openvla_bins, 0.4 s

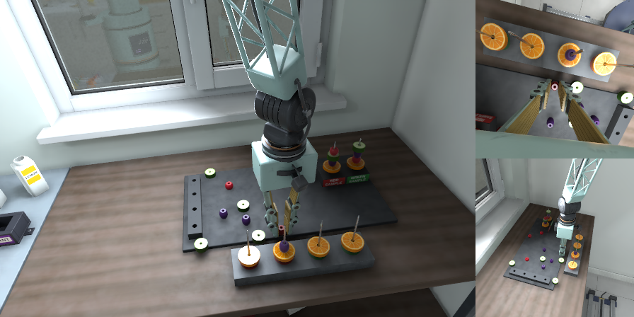R 109 167 783, 7 79 61, -98 17 -12, 22. Base. Camera 659, -7 -79 -61

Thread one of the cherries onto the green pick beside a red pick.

127 112 115 128 129 129 28 128 128 128
